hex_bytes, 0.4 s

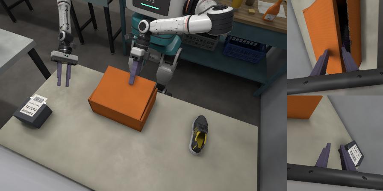R -401 732 545, 1 47 -89, -76 -57 -31, 30. L -25 666 529, -22 82 -53, 32 57 75, 42. Base. Camera 835, 3 83 55, 100 -4 0

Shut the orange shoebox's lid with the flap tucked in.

5AEA2789E6E19B52ACC3A7F88787F048C8077F68D6800800800
